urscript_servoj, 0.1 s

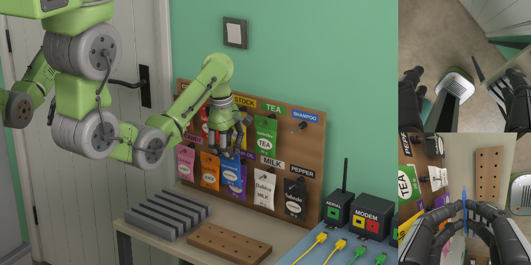R joints 6 -5 52 69 132 133 -49, 547 -244 259, 18 -1 -98, -98 10 -18, 0, tips 18 -8 146, 18 7 146, -18 8 146, -18 -7 146. L joints 10 3 42 73 105 165 -137, 516 274 266, 0 0 -100, 63 -78 0, 126, tips 18 74 147, 18 -74 147, -18 -74 147, -18 74 147. Torso joints 800. Base. Camera -792 -1027 1011, 76 50 -41, 54 -84 -3
servoj([0.1049, -0.0893, 0.9004, 1.2033, 2.2975, 2.3208, -0.8551]) # right
rq_move(255) # right
set_thumb([0.018, -0.008, 0.146]) # right
set_index([0.018, 0.007, 0.146]) # right
set_middle([-0.018, 0.008, 0.146]) # right
set_ring([-0.018, -0.007, 0.146]) # right
servoj([0.1770, 0.0581, 0.7308, 1.2778, 1.8286, 2.8832, -2.3842]) # left
rq_move(0) # left
set_thumb([0.018, 0.074, 0.147]) # left
set_index([0.018, -0.074, 0.147]) # left
set_middle([-0.018, -0.074, 0.147]) # left
set_ring([-0.018, 0.074, 0.147]) # left
set_torso([0.800])
set_base([0.000, 0.000, 0.0000])

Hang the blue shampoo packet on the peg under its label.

servoj([0.2408, -0.0624, 0.9407, 1.2006, 2.3230, 2.3171, -0.9807]) # right
set_thumb([0.018, 0.000, 0.143]) # right
set_index([0.018, -0.005, 0.141]) # right
set_middle([-0.018, -0.003, 0.141]) # right
set_ring([-0.018, 0.005, 0.141]) # right
servoj([0.1762, 0.0578, 0.7309, 1.2782, 1.8278, 2.8829, -2.3837]) # left
set_base([0.000, 0.000, -0.0001])
